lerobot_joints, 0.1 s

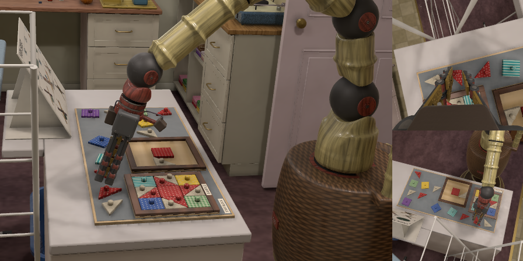R joints -13 10 39 81 -9 34 25, 681 124 66, 29 -3 -96, -9 -100 0, 26. Torso joints 182. Camera 698 1558 795, -15 -91 -39, -99 12 8
{"j1.pos": -13.0, "j2.pos": 10.3, "j3.pos": 39.0, "j4.pos": 80.6, "j5.pos": -9.4, "j6.pos": 34.2, "j7.pos": 25.4, "grip.pos": 20, "t1.pos": 181.7}

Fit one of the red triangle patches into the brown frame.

{"j1.pos": -13.0, "j2.pos": 10.9, "j3.pos": 39.5, "j4.pos": 80.6, "j5.pos": -9.6, "j6.pos": 33.1, "j7.pos": 25.5, "grip.pos": 20, "t1.pos": 181.7}
